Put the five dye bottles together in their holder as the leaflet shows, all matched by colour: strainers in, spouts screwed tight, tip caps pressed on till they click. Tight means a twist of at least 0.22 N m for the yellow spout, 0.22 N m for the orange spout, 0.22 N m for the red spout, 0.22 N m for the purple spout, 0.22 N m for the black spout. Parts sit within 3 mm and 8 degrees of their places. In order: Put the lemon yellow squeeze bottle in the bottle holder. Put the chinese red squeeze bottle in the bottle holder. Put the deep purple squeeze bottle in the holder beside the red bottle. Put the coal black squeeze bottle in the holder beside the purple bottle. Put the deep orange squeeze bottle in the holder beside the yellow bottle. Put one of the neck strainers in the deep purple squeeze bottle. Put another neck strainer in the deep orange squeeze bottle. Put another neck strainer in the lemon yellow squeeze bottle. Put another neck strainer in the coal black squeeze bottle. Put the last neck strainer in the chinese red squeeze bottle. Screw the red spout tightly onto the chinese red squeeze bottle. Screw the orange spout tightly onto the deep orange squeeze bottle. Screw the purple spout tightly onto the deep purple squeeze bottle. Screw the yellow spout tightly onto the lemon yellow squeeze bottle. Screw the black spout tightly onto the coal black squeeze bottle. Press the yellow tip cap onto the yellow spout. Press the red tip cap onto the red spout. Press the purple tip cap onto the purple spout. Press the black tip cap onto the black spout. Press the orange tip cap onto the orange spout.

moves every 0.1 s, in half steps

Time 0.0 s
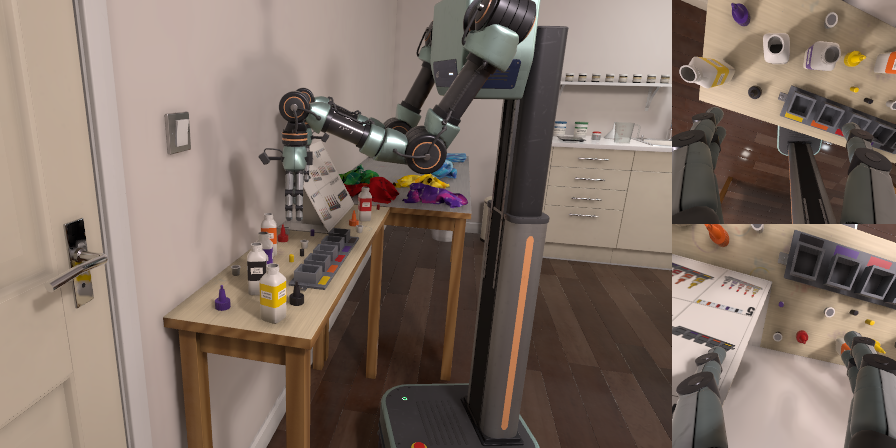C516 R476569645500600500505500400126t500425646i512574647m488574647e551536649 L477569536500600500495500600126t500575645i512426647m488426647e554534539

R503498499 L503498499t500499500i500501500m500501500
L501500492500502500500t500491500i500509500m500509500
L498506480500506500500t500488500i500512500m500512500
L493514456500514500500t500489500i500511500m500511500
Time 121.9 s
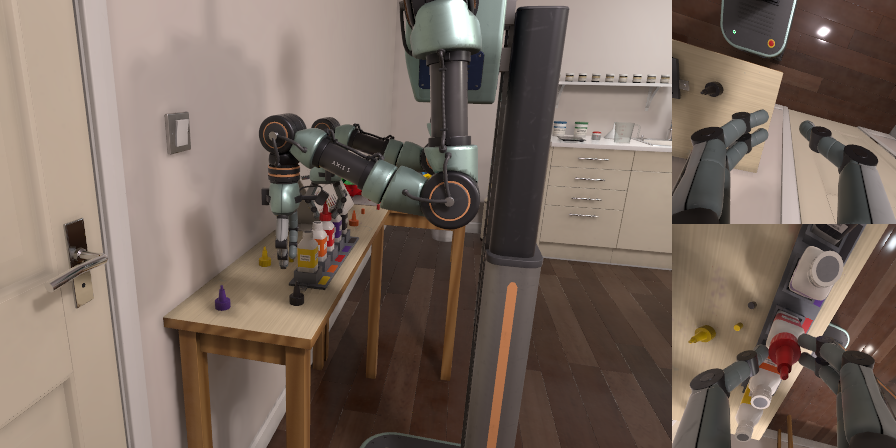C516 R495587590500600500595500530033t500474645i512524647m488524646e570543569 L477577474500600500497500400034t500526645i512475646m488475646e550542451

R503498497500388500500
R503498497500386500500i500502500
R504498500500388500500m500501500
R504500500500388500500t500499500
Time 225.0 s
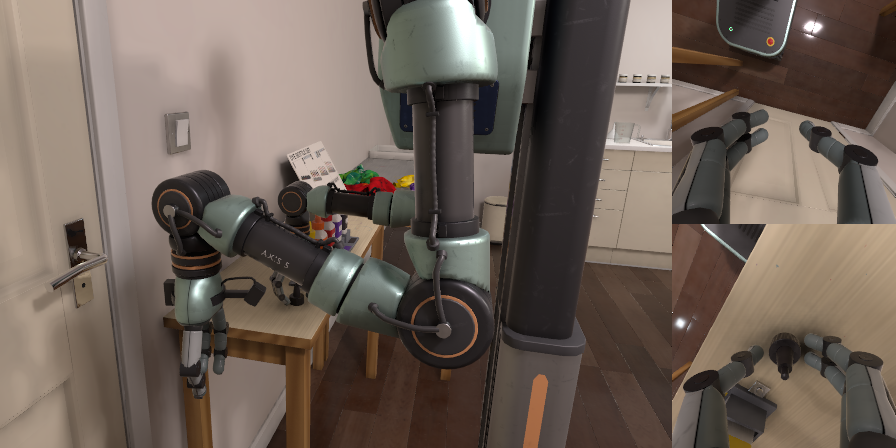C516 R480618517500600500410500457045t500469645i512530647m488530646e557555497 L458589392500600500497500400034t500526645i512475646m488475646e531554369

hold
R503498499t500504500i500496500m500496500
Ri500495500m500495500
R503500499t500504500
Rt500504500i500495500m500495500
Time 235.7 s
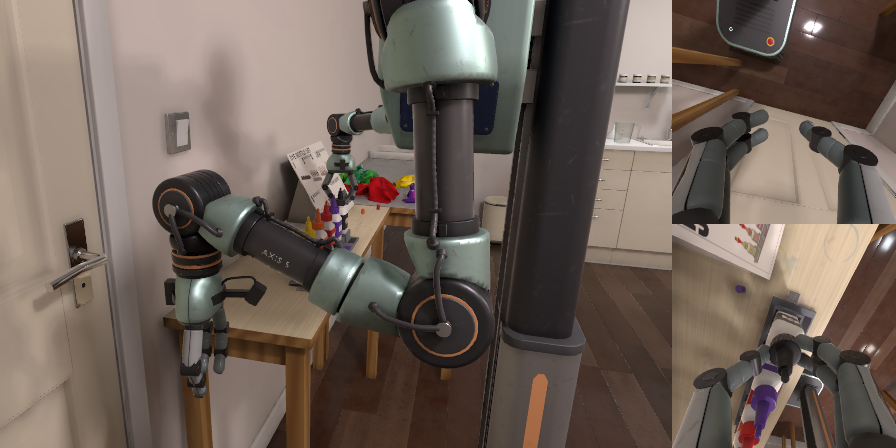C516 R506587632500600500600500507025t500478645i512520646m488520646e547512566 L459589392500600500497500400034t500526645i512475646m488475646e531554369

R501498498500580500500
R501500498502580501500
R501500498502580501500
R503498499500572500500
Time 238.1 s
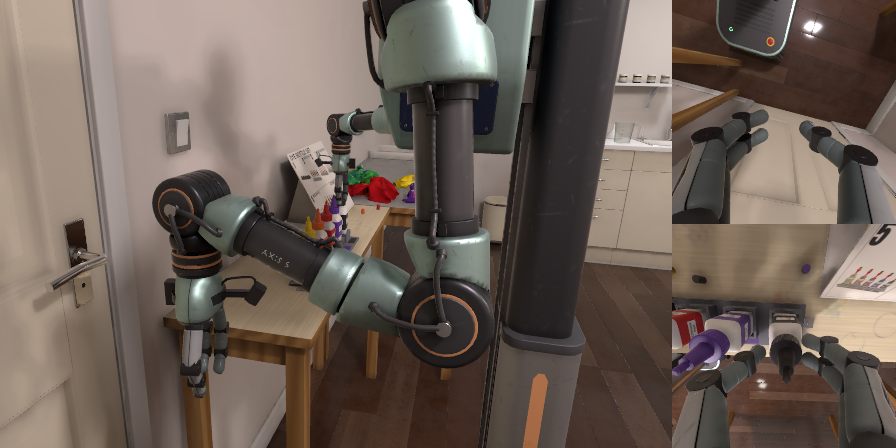C516 R506587632500600500505500600039t500471645i512527646m488527647e548512566 L458589392500600500497500400034t500526645i512475646m488475646e531554369

R503496497500390500500
R503496497500390500500
R503498497500388500500
R503496499500388500500
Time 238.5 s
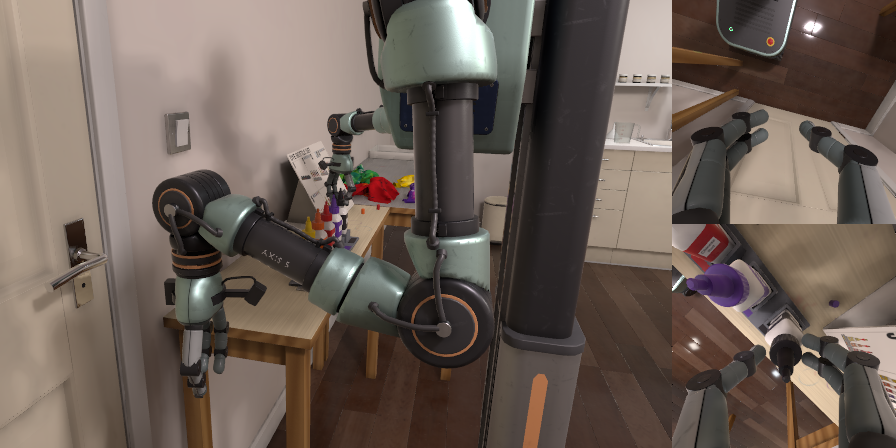C516 R507587632500600500429500571039t500471645i512527646m488527647e549512566 L458589392500600500497500400034t500526645i512475646m488475646e531554369

R503496499500390500500
R503496499500390500500
R503498499500388500500
R501498498500390500500
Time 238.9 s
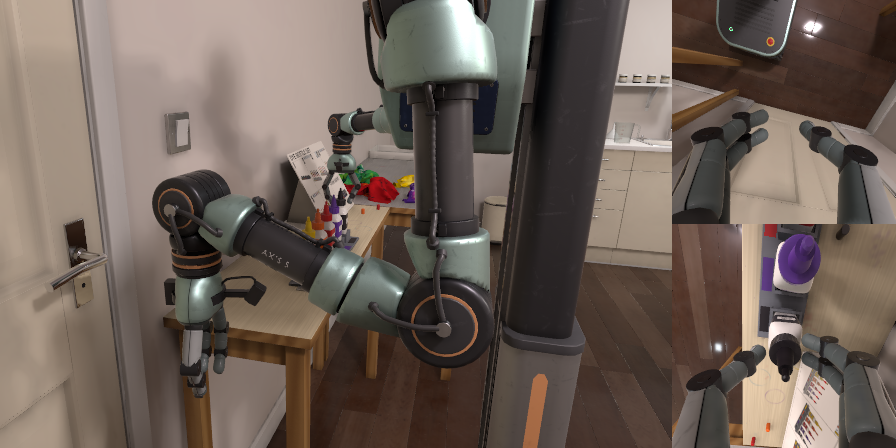C516 R507587632500600500400500497039t500471645i512527646m488527647e548512566 L458589392500600500497500400034t500526645i512475646m488475646e531554369

R501498498500388500500
R500496500500388500500
R501496498500386500500
R499496497500390500500
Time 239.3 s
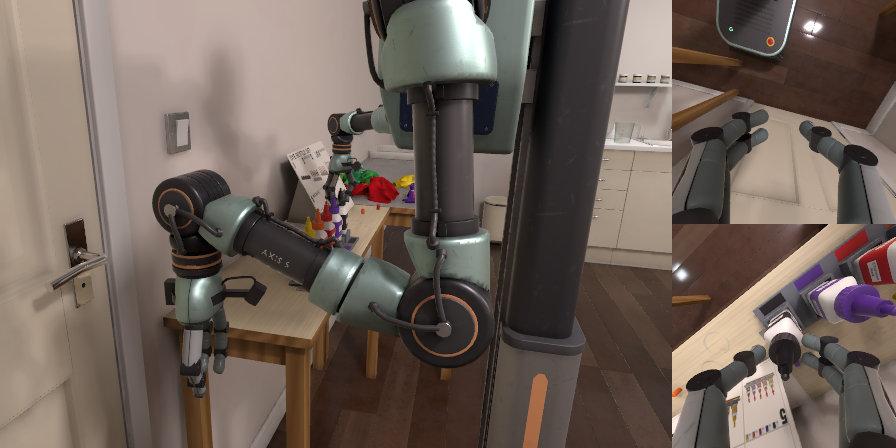C516 R506587633500600500435500424039t500471645i512527646m488527647e547512566 L458589392500600500497500400034t500526645i512475646m488475646e531554369

R501498498500388500500
R501498498500388500500
R499496497502388501500
R499496497502398501500
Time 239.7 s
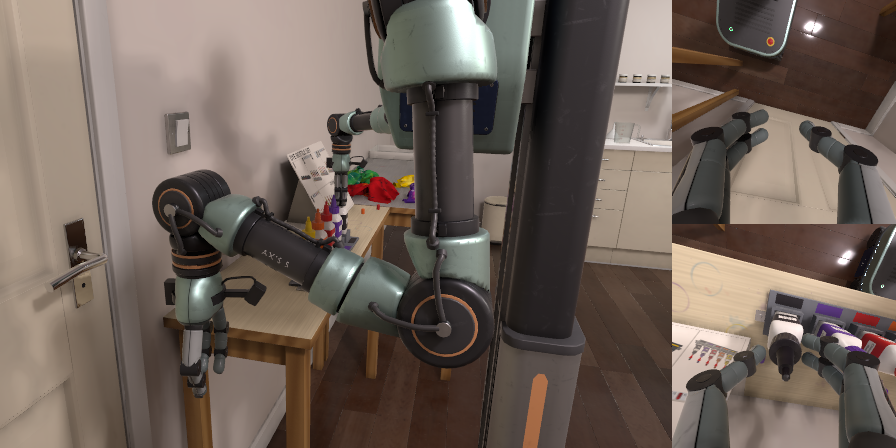C516 R506587633500600500512500401039t500471645i512527646m488527647e547512566 L458589392500600500497500400034t500526645i512475646m488475646e531554369

R502496496500434500500
R502498496500476500500
hold
hold
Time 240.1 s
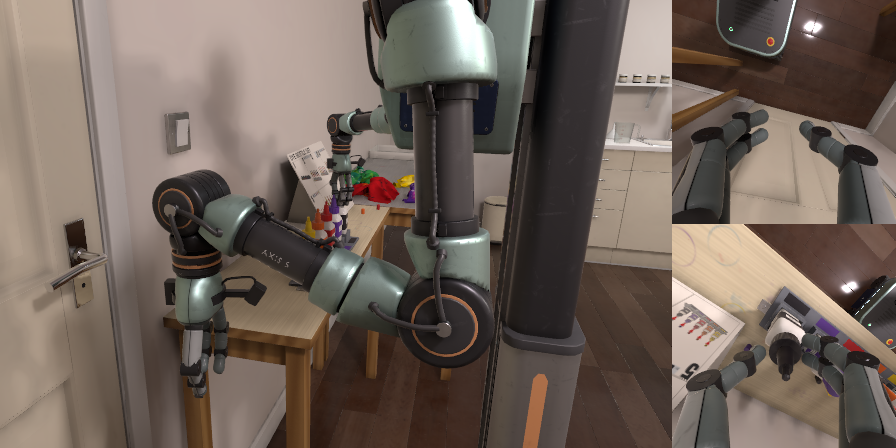C516 R506587633500600500541500409039t500471645i512527646m488527647e547512566 L458589392500600500497500400034t500526645i512475646m488475646e531554369

R502496496500504500500t500504500i500496500m500496500
R503496497500508500500m500495500
R503496499500508500500t500504500i500495500
R501496498500506500500t500504500i500495500m500495500
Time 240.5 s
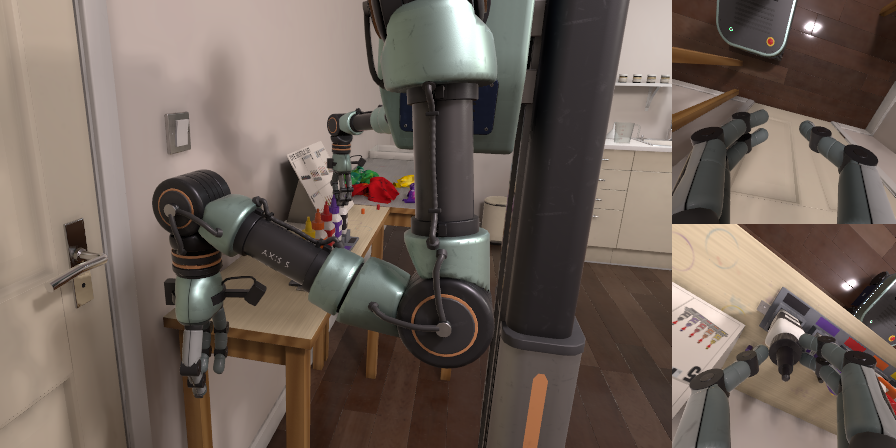C516 R506587633500600500537500407032t500475645i512524646m488524647e547512566 L458589392500600500497500400034t500526645i512475646m488475646e531554369

R502496496500508500500t500504500i500495500m500495500
R502498496500516500500t500499500i500499500m500495500
R503498497502552501500t500505499i500496499m500496499
R503498497502588501500t500517494i500488496m500488496
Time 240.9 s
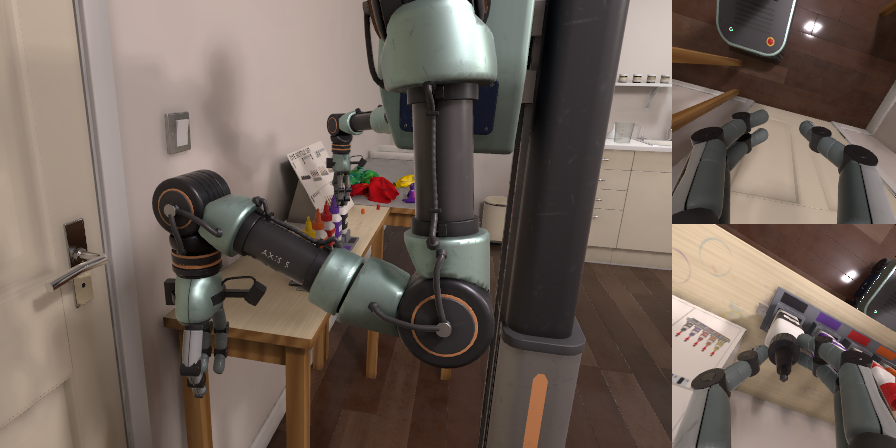C516 R506587632500600500519500402029t500475646i512522647m488521647e547512566 L458589392500600500497500400034t500526645i512475646m488475646e531554369

R503498497500608500500t500529487i500480492m500480492
R503498499500610500500t500530485i500478491m500478490
R503496497500610500500t500530486i500476491m500476490
R502496496500610500500t500529486
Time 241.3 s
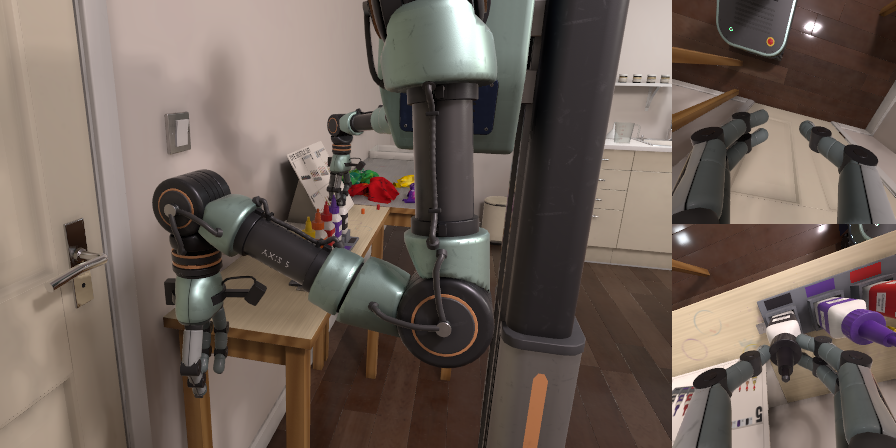C516 R506587633500600500443500418025t500479644i512521646m488520646e547512566 L458589392500600500497500400034t500526645i512475646m488475646e531554369

R502496496500612500500
R502496494500610500500
R504496495500610500500
R503498497502612501500
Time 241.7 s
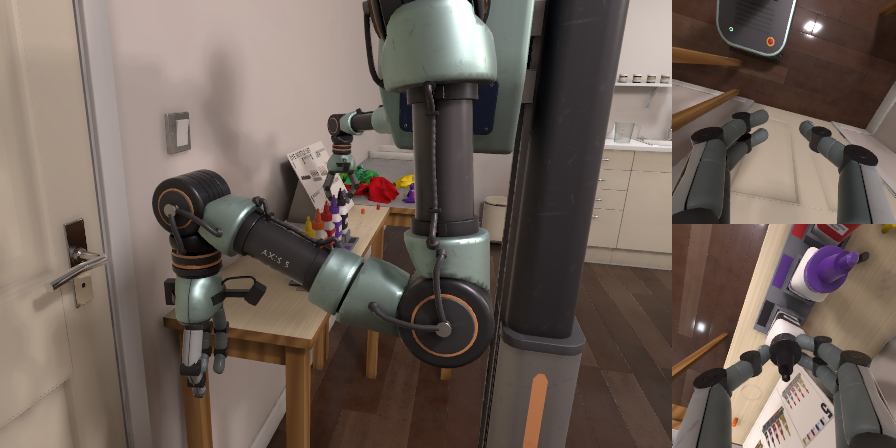C516 R507587632500600500401500487025t500479644i512521646m488520646e548512566 L458589392500600500497500400034t500526645i512475646m488475646e531554369

R502498496502612501500
R501496494500610500500
R500496496500612500500
R500496496500610500500
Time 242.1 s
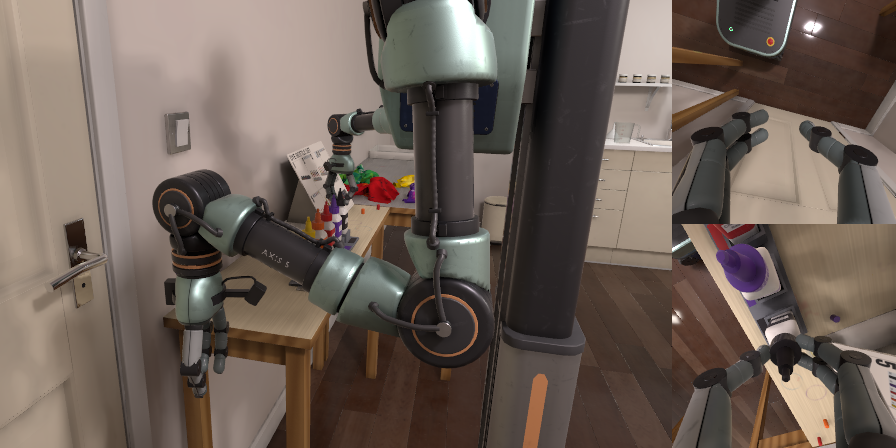C516 R507587632500600500424500565025t500479644i512521646m488520646e549512566 L459589392500600500497500400034t500526645i512475646m488475646e531554369

R502498496500610500500
R502498496500610500500
R500496496500612500500
R500496496500612500500
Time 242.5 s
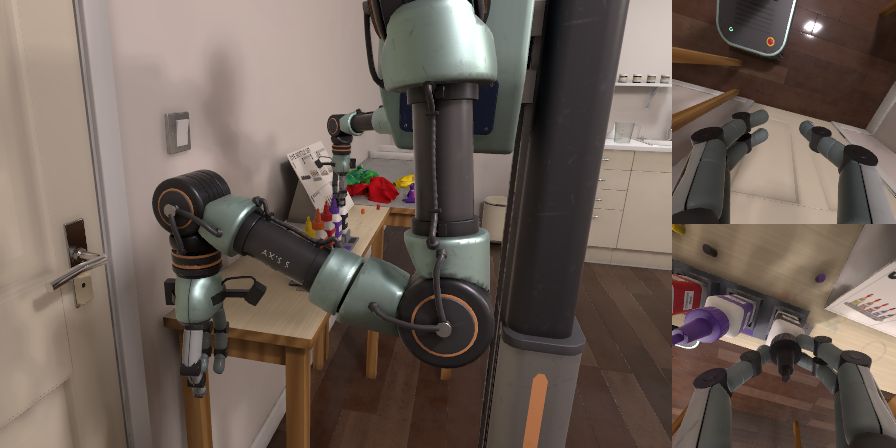C516 R506588632500600500495500600025t500479644i512521646m488520646e548512566 L458589392500600500497500400034t500526645i512475646m488475646e531554369

R499498497500612500500
R499498497500612500500
R499496497500612500500
R501496498502610501500
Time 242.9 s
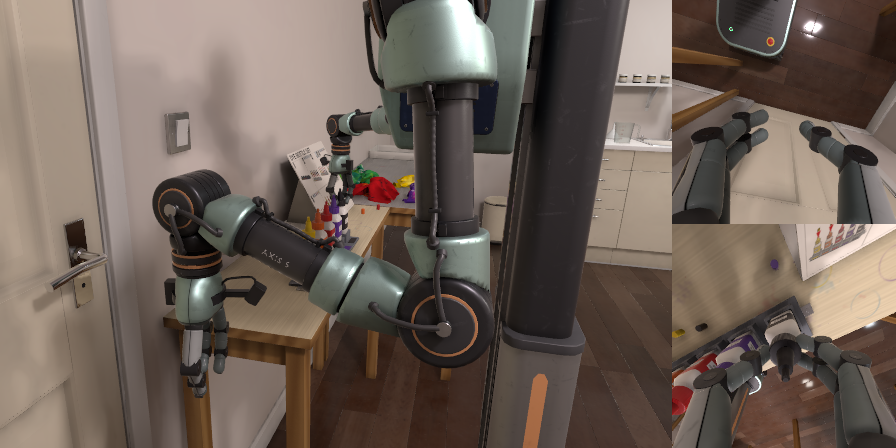C516 R506588632500600500571500571025t500479644i512521646m488520646e547513566 L458589392500600500497500400034t500526645i512475646m488475646e531554369

R501496498502610501500
R501496498499612502500
R501498498499610502500
R501498498500610500500
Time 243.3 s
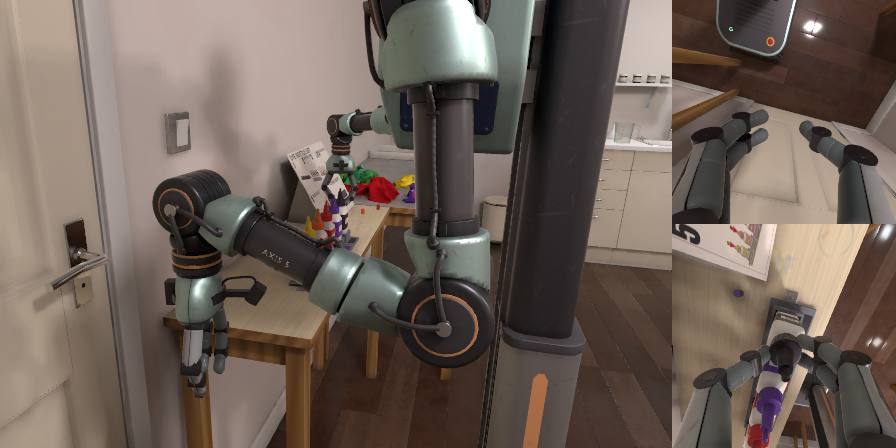C516 R506588632500600500600500496025t500479644i512521646m488520646e547512566 L459589392500600500497500400034t500526645i512475646m488475646e531554369

R501496498500610500500
R503496499502604501500
R503496499502566501500
hold
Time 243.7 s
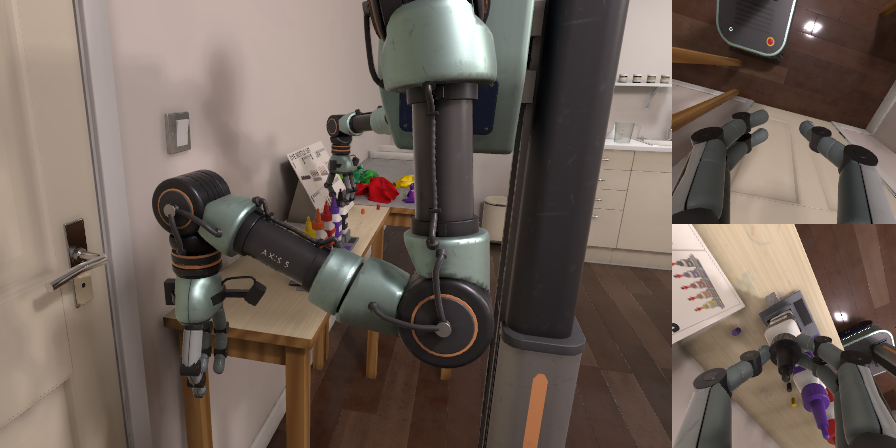C516 R506588632500600500575500433025t500479644i512521646m488520646e547512566 L458589392500600500497500400034t500526645i512475646m488475646e531554369

hold
hold
R501496498500498500500t500515495i500488496m500487496
R501496498500494500500t500499500i500499500m500499500
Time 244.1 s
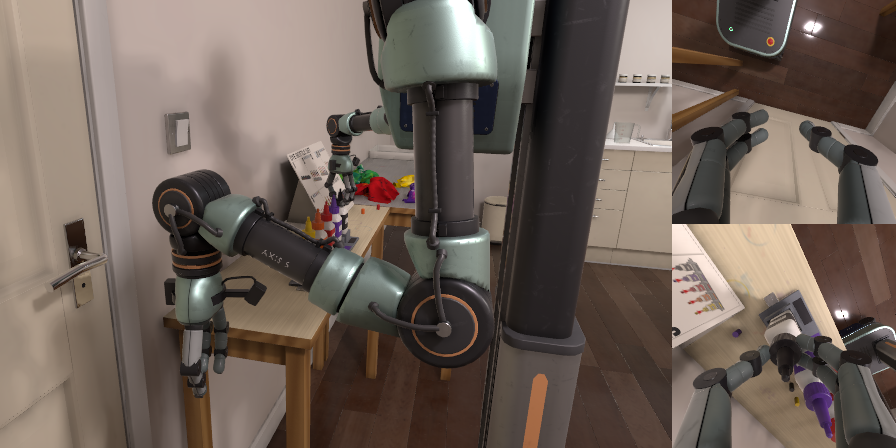C516 R506588632500600500574500433025t500478645i512521646m488520646e546512566 L458589392500600500497500400034t500526645i512475646m488475646e531554369

R501496498500492500500t500499500i500501500m500501500
R501496498500486500500t500498500i500503500m500503500
R502496496500448500500t500498500i500504500m500504500
R502498496502408501500t500497500i500504500m500504500
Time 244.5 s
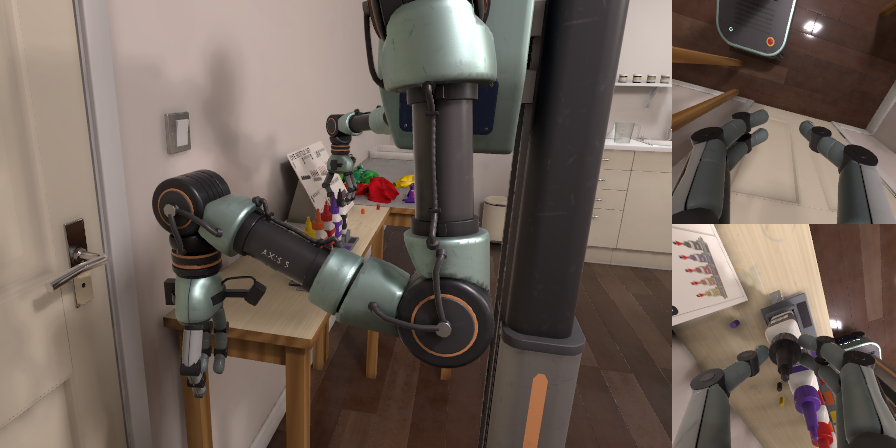C516 R506588632500600500590500457032t500475645i512524647m488524647e546512566 L458589392500600500497500400034t500526645i512475646m488475646e531554369

R502498496502388501500
R502496494500386500500t500499500i500502500m500503500
R502496494500384500500t500499500
R502496496500384500500i500501500
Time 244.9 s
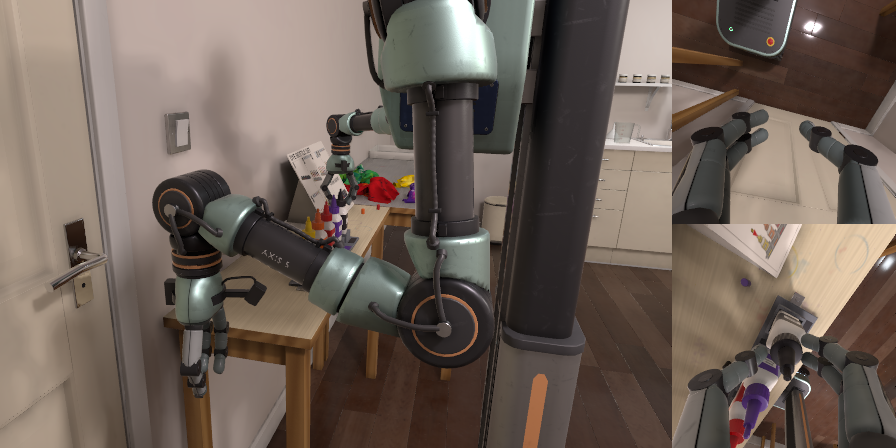C516 R506588632500600500592500539037t500473645i512527647m488527647e547513566 L458589392500600500497500400034t500526645i512475646m488475646e531554369

R502498496500384500500t500499500
R502498496500384500500
R504498495500386500500
R504496495500384500500
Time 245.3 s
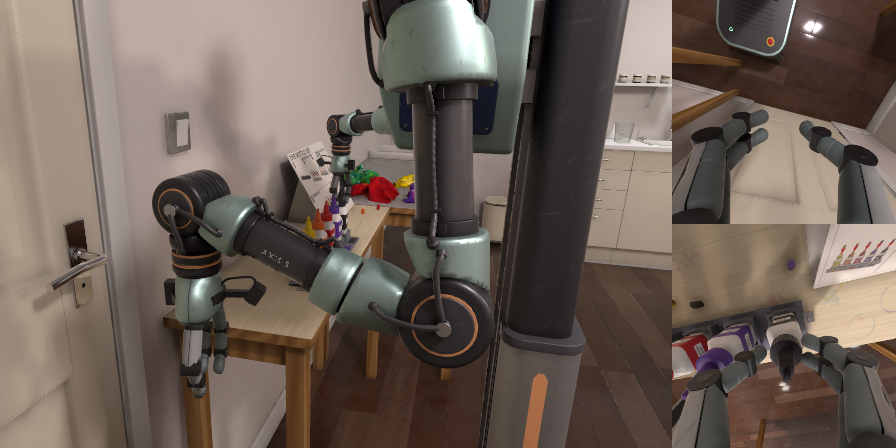C516 R506588632500600500530500596038t500472645i512527647m488527647e548513566 L458589392500600500497500400034t500526645i512475646m488475646e531554369

R503496497500384500500
R503496497500386500500
R503496497500386500500
R503496499500384500500
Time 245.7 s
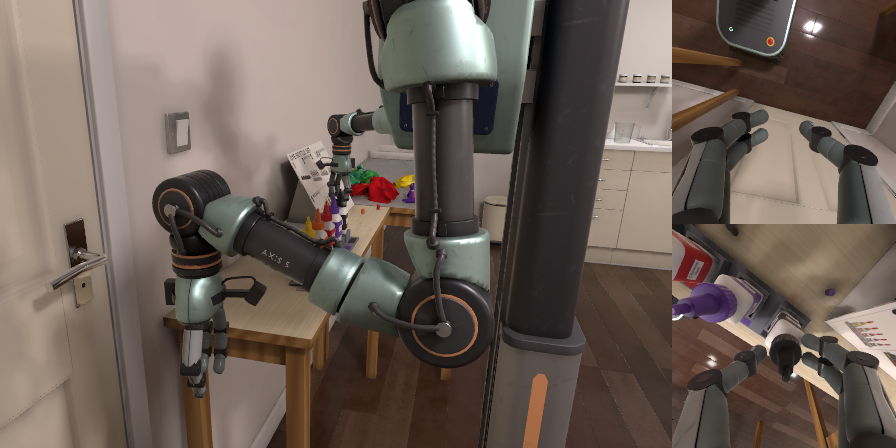C516 R506588632500600500447500585038t500472645i512527647m488527647e549512566 L458589392500600500497500400034t500526645i512475646m488475646e531554369

R503498499500384500500
R503498499500386500500
R501496498500386500500
R501496498500384500500
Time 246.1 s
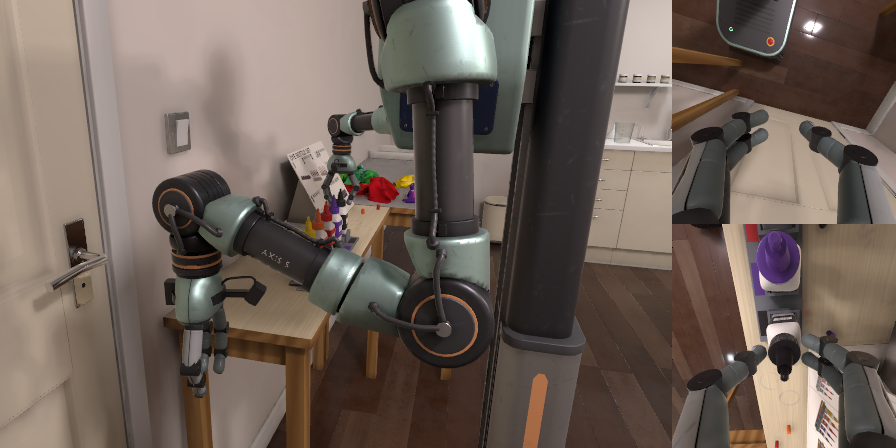C516 R506588632500600500401500515038t500472645i512527647m488527647e548512566 L458589392500600500497500400034t500526645i512475646m488475646e531554369

R501498498500384500500
R503498499500392500500
R503496499502432501500
R501496498502476501500
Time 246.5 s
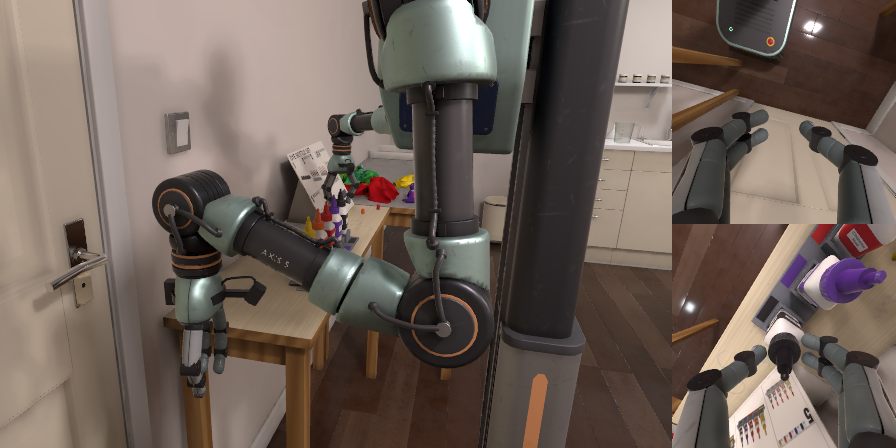C516 R507588633500600500411500455038t500472645i512527647m488527647e547512566 L458589392500600500497500400034t500526645i512475646m488475646e531554369

hold
hold
R504498495500504500500t500503500i500496500m500495500
R504498495500506500500t500504500i500495500
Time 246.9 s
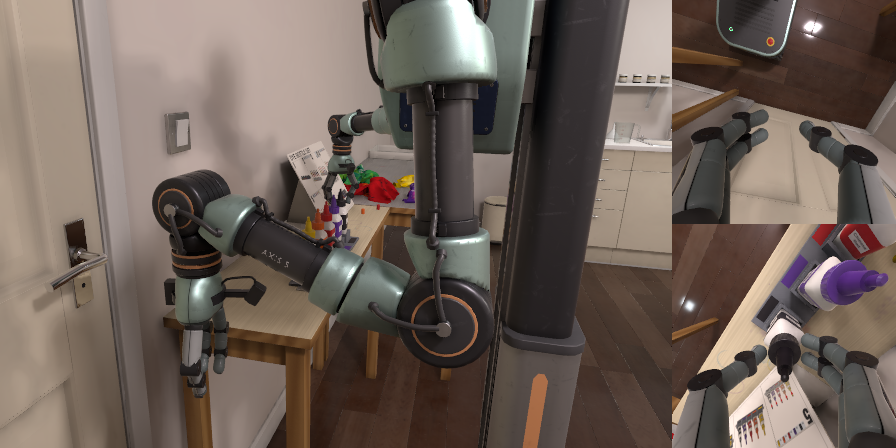C516 R507588632500600500410500456035t500473645i512526647m488526647e548512566 L458589392500600500497500400034t500526645i512475646m488475646e531554369

R503496497500508500500t500504500i500495500m500495500
R502496496500508500500t500504500i500495500m500494500
R502496496500508500500t500504500i500495500m500494500
R502496496500516500500t500499500i500495500m500499500
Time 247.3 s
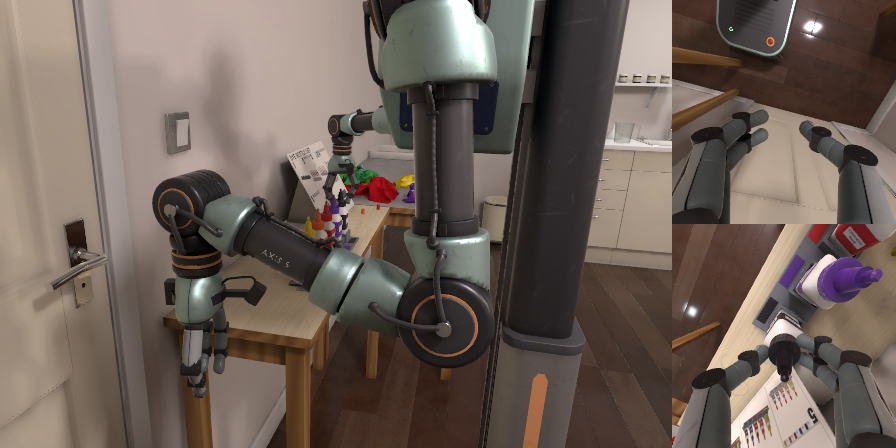C516 R507588632500600500408500462029t500476646i512521647m488521647e548512566 L458589392500600500497500400034t500526645i512475646m488475646e531554369

R502496496500550500500t500506498i500496498m500495498
R502498496500588500500t500518493i500488495m500486495
R502498496500606500500t500528488i500482493m500479492
R502496496500612500500t500522491i500485495m500484494
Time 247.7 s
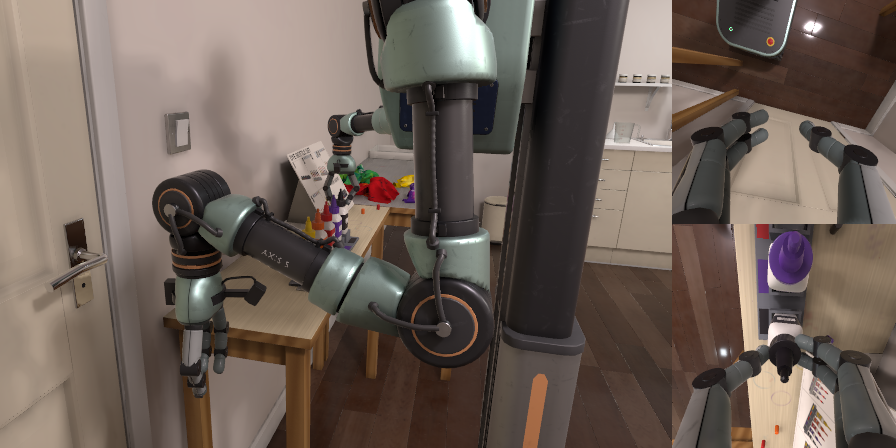C516 R507588632500600500403500525025t500478645i512520646m488520647e548512566 L458589392500600500497500400034t500526645i512475646m488475646e531554369

R502496496500610500500t500522491i500484494m500482493
R502496496500610500500
R502496494500608500500t500523490i500482493m500481492
R501496494500604500500t500524490
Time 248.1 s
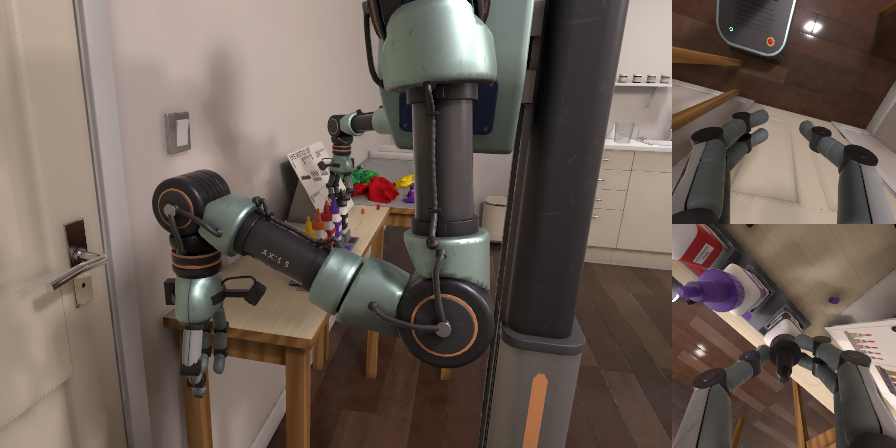C516 R507588632500600500452500588025t500478645i512520646m488520646e548512566 L458589392500600500497500400034t500526645i512475646m488475646e531554369

R502496496500582500500m500480492
R502498496500556500500t500525489i500481493
R502498496500544500500m500479492
R502496496500540500500
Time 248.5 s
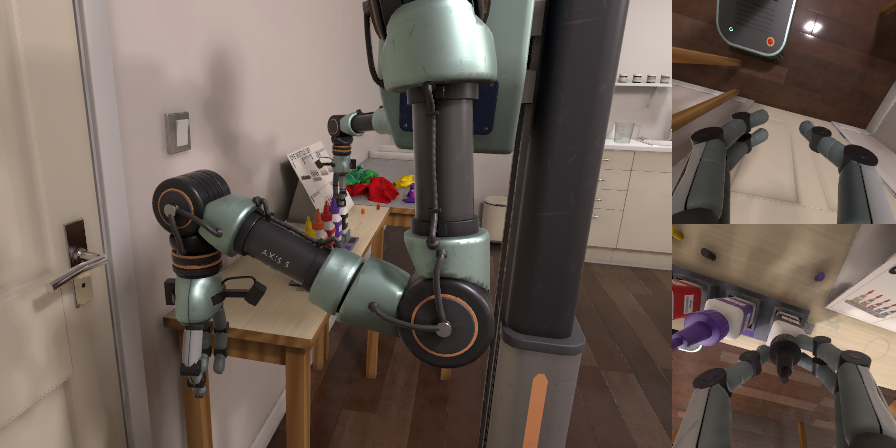C516 R506588632500600500492500600025t500478645i512520646m488520646e548513566 L458589392500600500497500400034t500526645i512475646m488475646e531554369

R502496496500542500500t500526488i500480492
R502496496500542500500t500527487m500478491
R501496498500540500500i500479492
R501496498500540500500t500528487m500477491
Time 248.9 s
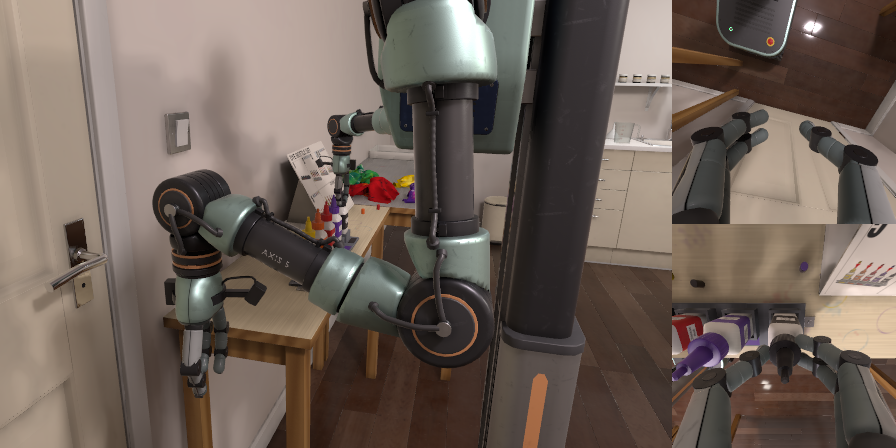C516 R506588632500600500523500597025t500478644i512520646m488520646e548513566 L458589392500600500497500400034t500526645i512475646m488475646e531554369

R500498496500540500500
R500498496500542500500
R502496496500542500500
R502496496500542500500
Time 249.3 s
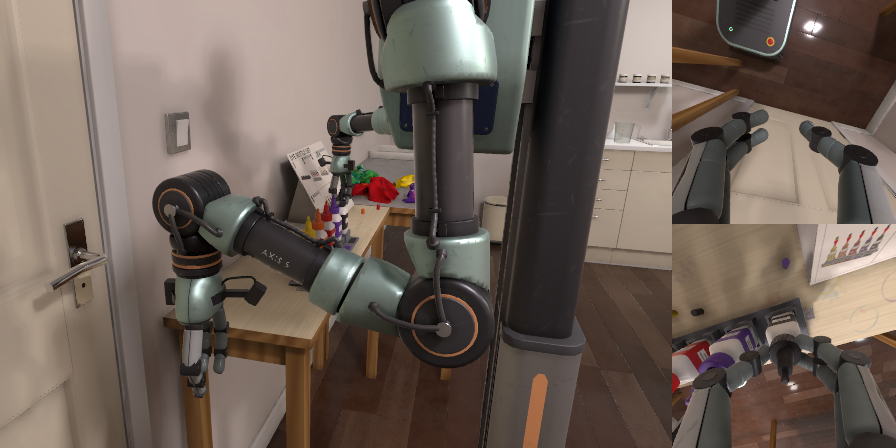C516 R506588632500600500548500588025t500478644i512520646m488520646e548513566 L458589392500600500497500400034t500526645i512475646m488475646e531554369

R502496496500542500500
R502496496500540500500
R502496496500494500500
hold
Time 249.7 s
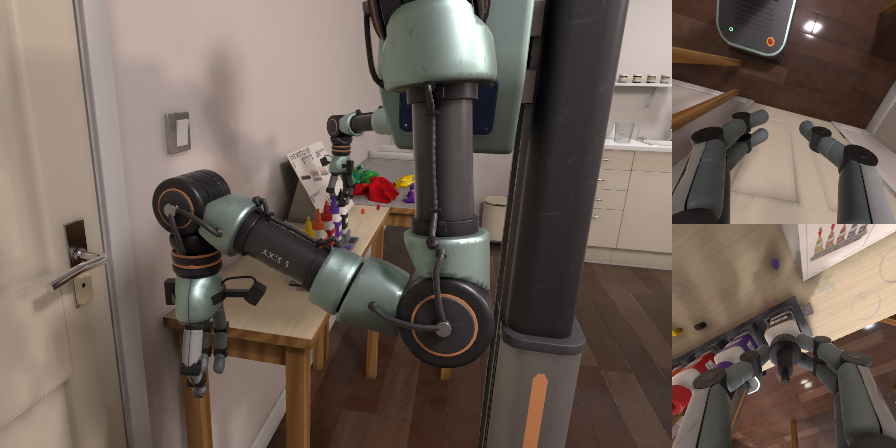C516 R506588632500600500562500578025t500478644i512520646m488521646e548513566 L458589392500600500497500400034t500526645i512475646m488475646e531554369

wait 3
Rt500523491i500482494m500481493
R502498496t500509497i500493498m500492498
Rt500499500i500501500m500501500
Rt500498500i500502500m500502500
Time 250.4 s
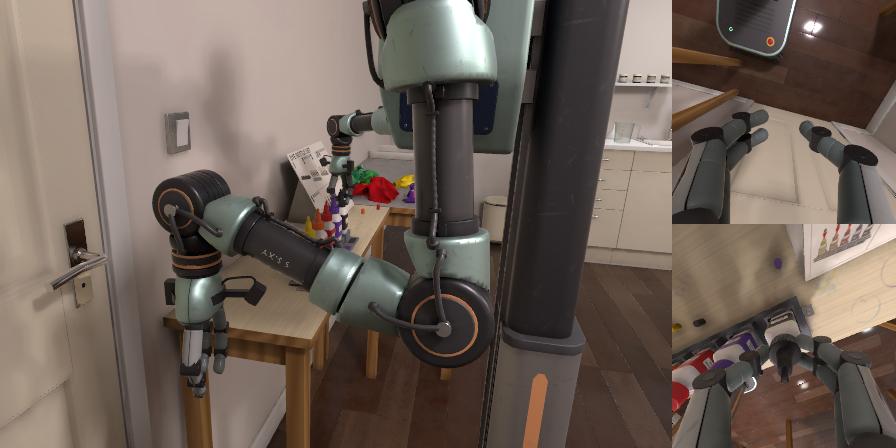C516 R506588632500600500559500581027t500477645i512521646m488521647e548513566 L458589392500600500497500400034t500526645i512475646m488475646e531554369

Rt500497500i500503500m500503500
R503496499t500497500i500504500m500504500
R501480498t500493500i500508500m500508500
R502462496t500495500
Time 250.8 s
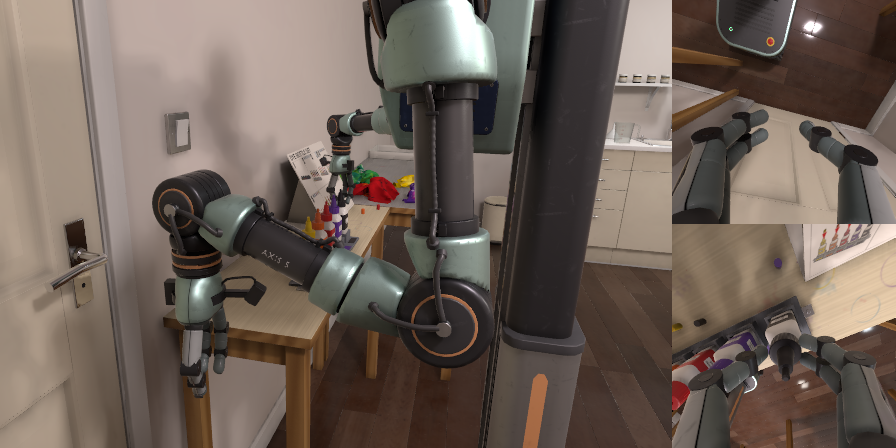C516 R506587632500600500559500581036t500473645i512525646m488526647e548512566 L458589392500600500497500400034t500526645i512475646m488475646e531554369

R503440497m500504500
R501428494i500502500
R485428480
R463436465
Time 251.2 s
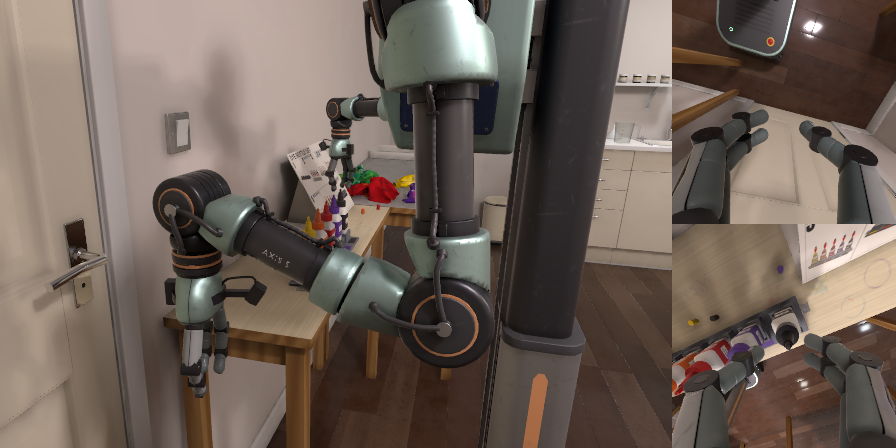C516 R505574630500600500559500581043t500469645i512530646m488530647e555507569 L459589392500600500497500400034t500526645i512475646m488475646e531554369

R443460445500498500500
R431490431503496499500
R430520424503494499500
R435540424503492499500
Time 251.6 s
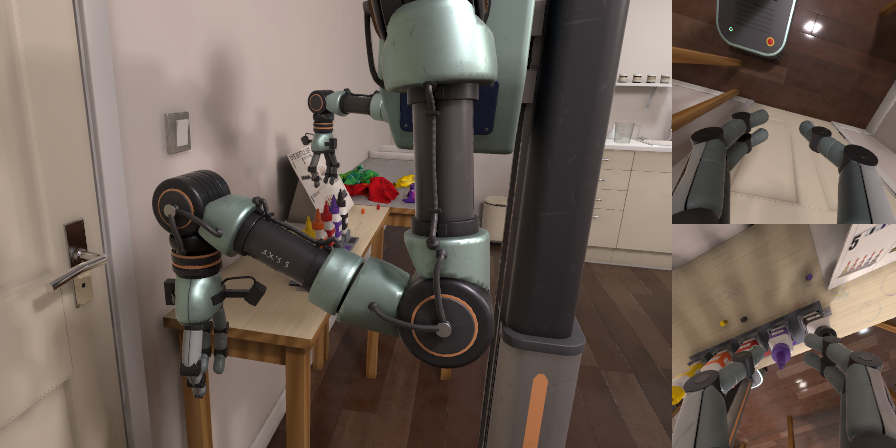C516 R493570619501600502557498582043t500469645i512530646m488530647e553511567 L458589392500600500497500400034t500526645i512475646m488475646e531554369

R444556428503490499500
R448566428503488499500
R455572428503488499500
R460576431505488498500
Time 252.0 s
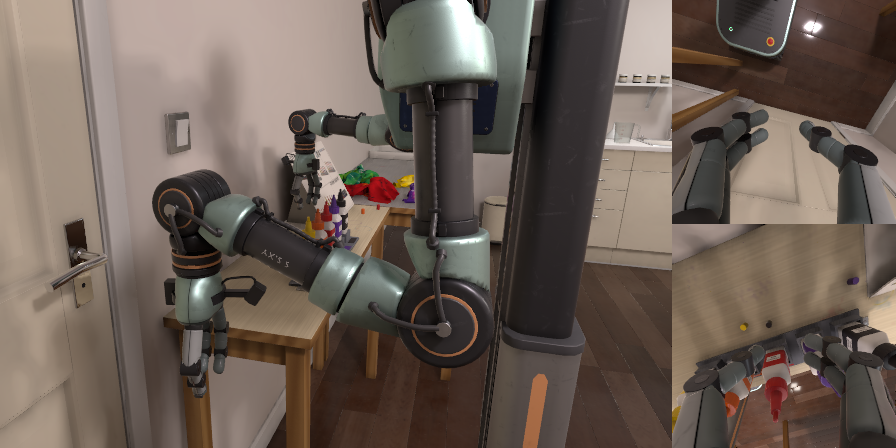C516 R480583604502600504551496586043t500469645i512530646m488530647e546524558 L458589392500600500497500400034t500526645i512475646m488475646e531554369

R464580432505490498500
R469578435503490499500t500500501
R477568442503492499500
R483556449503494499500
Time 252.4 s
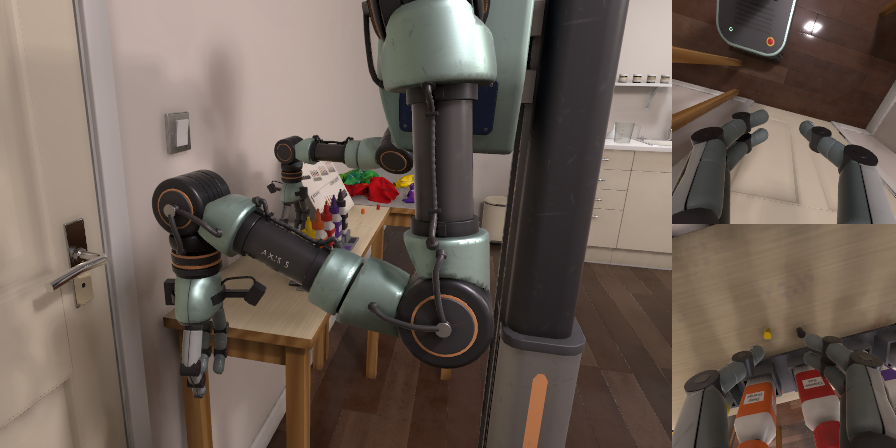C516 R472602588503600507543493590044t500469646i512530646m488530647e540535546 L458589392500600500497500400034t500526645i512475646m488475646e531554369

R491536466
R496522479
R498510490
hold
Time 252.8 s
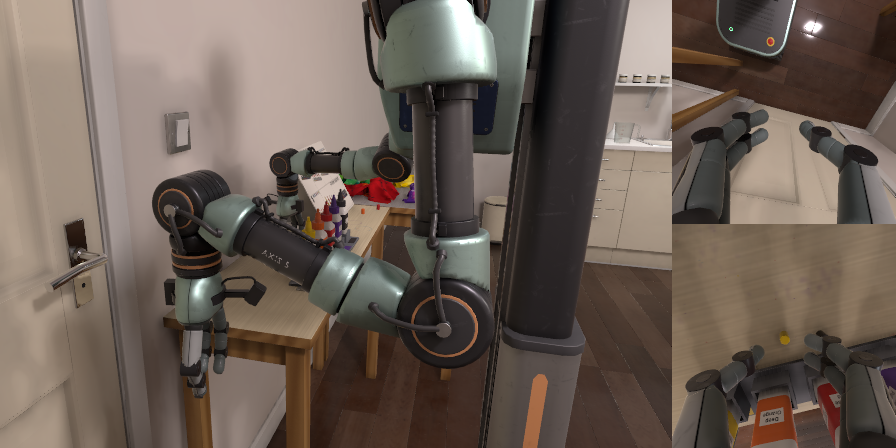C516 R470608583503600507542492590044t500469646i512530646m488530647e538538542 L458589392500600500497500400034t500526645i512475646m488475646e531554369

hold
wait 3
R504498500
hold
hold
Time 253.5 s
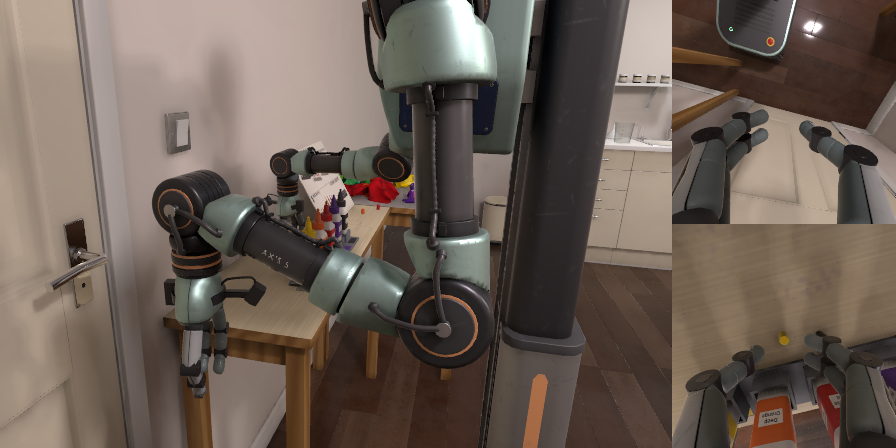C516 R470608584503600507542492590044t500469646i512530646m488530647e538538542 L458589392500600500497500400034t500526645i512475646m488475646e531554369

hold
R501508498502498501500t500506500i500495500m500495500
R501520498
R502532496m500495500
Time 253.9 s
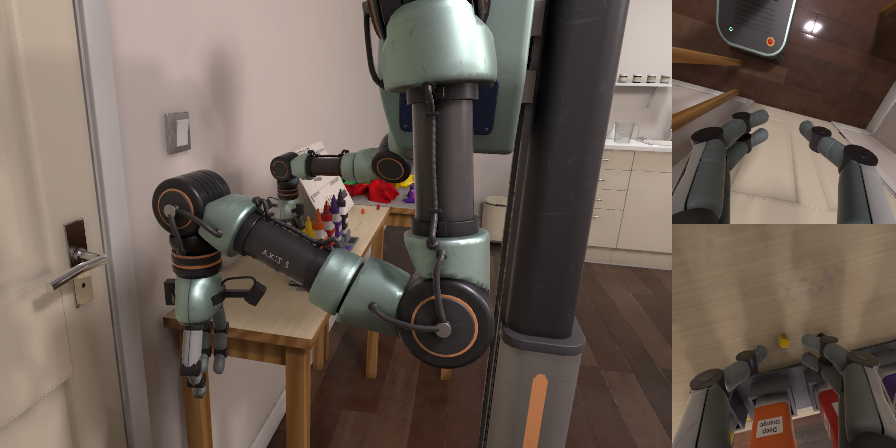C516 R470612584503600508541492591035t500474646i512526646m488526647e537539541 L458589392500600500497500400034t500526645i512475646m488475646e531554369

R501538498t500503499
R501530498t500500499i500498500
R501518498m500499500
Rt500499500
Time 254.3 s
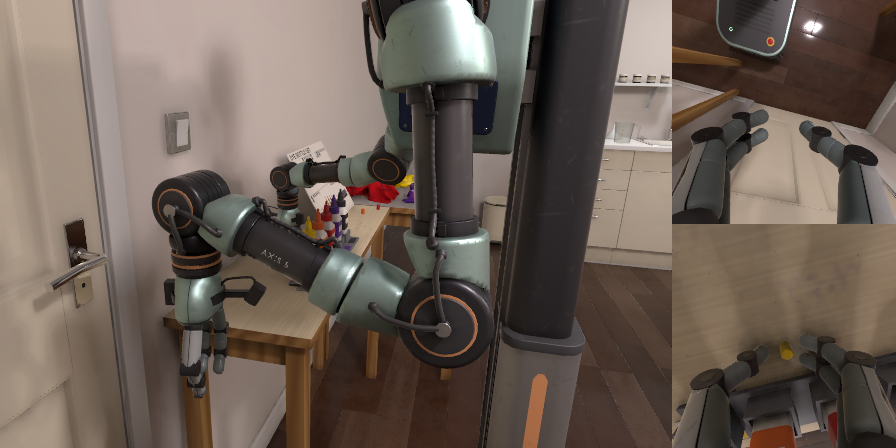C516 R470617584503600508541492591032t500475645i512524646m488524647e535539539 L458589392500600500497500400034t500526645i512475646m488475646e531554369

hold
hold
R503500499t500504500i500496500m500495500
hold
Rt500504500i500496500m500495500
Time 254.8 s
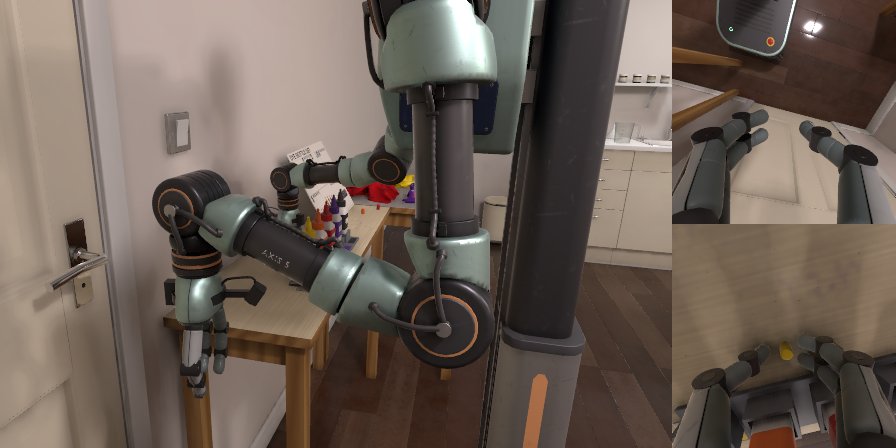C516 R471618584503600508541492591029t500476645i512522646m488522647e535540539 L458589392500600500497500400034t500526645i512475646m488475646e531554369

R502498496t500504500i500496500m500495500
Rt500504501i500496501m500495500
Rt500504500i500496500m500495500
Rt500504500i500495500m500495500
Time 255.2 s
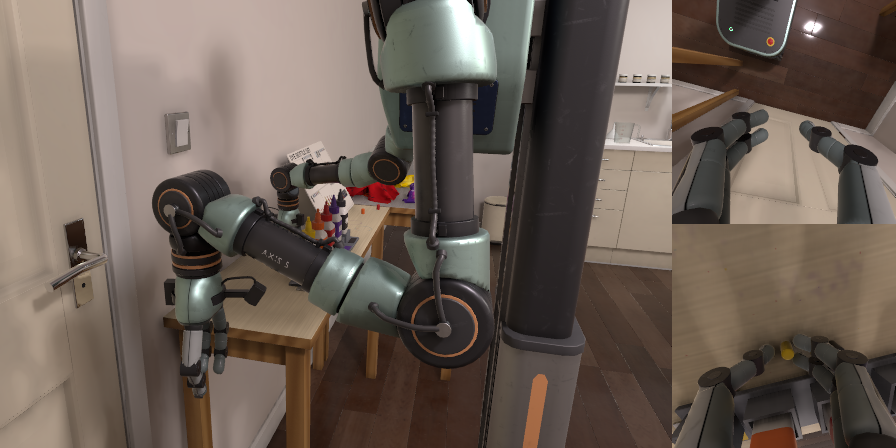C516 R470618583503600508541492591018t500482646i512517647m488516647e535540539 L458589392500600500497500400034t500526645i512475646m488475646e531554369

Rt500505500i500494500m500495500
Rt500505500m500495500
Rt500505500i500495500m500494500
Rt500505500i500494500m500494500
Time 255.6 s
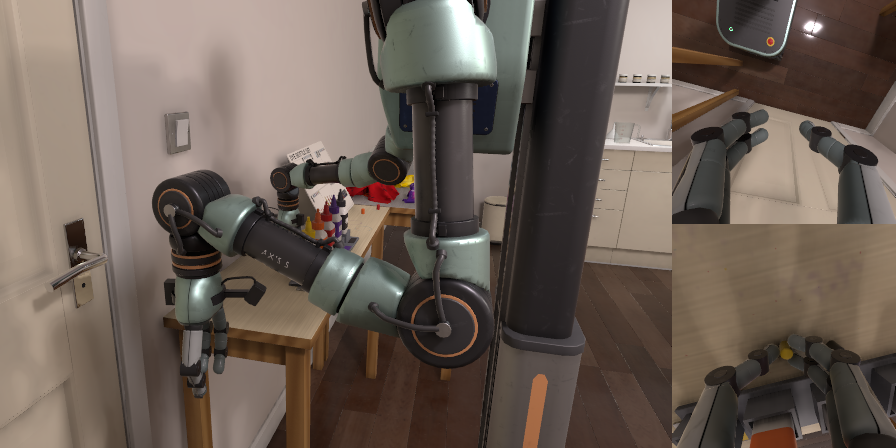C516 R471618583503600508541492591007t500487645i512512647m488510647e535540539 L458589392500600500497500400034t500526645i512475646m488475646e531554369

Rt500505500i500494500m500494500
Rt500501499i500498499m500498499
R503496499t500505498i500497498m500496498
R503484499t500505497
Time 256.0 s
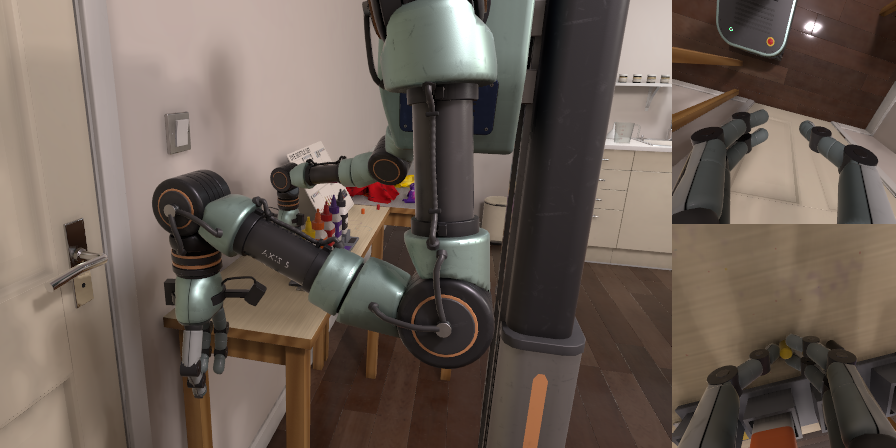C516 R471618583503600508541492591005t500487646i512510647m488508647e535540539 L458589392500600500497500400034t500526645i512475646m488475646e531554369

R501466498t500507497i500496498m500496498
R500440489t500506498
R500418480500498500500
R500408465500494500500
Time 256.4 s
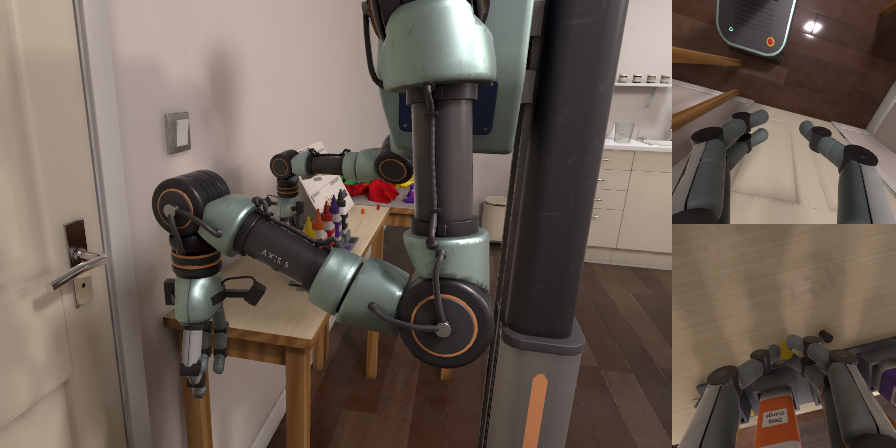C516 R470606581503600508541491591003t500489645i512510647m488508647e540539542 L458589392500600500497500400034t500526645i512475646m488475646e531554369

R502410455498486499500
R507412444498474499500
R511416439500464500500
R515422435500456500500
